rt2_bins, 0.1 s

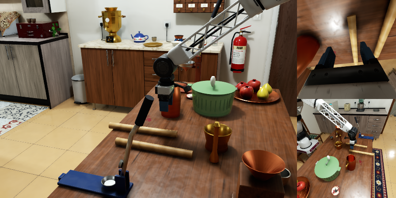R 959 -32 143, -1 0 -100, -1 100 0, 70. Camera 676 1030 605, 30 -88 -36, -95 -32 -2

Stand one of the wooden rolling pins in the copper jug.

0 135 134 116 128 128 128 65
